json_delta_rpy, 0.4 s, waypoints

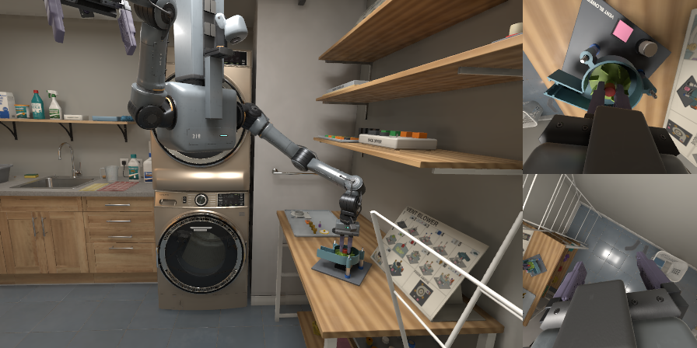R 508 -500 1645, 43 0 -90, 0 -100 0, 94. L 534 380 987, 0 0 -100, 86 51 0, 21. Base. Camera 1054 -633 1515, -71 68 -19, 69 72 3

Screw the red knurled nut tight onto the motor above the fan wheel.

{"right": {"position": {"x": 0.1, "y": 0.1, "z": 0.6}, "rotation": {"roll": 0.3, "pitch": 0.3, "yaw": 0.0}}, "left": {"rotation": {"roll": 0.4, "pitch": 0.1, "yaw": 13.7}, "grip": 0.38}, "base": {"forward": 0.3, "left": -0.2, "turn_left": 0.0}}
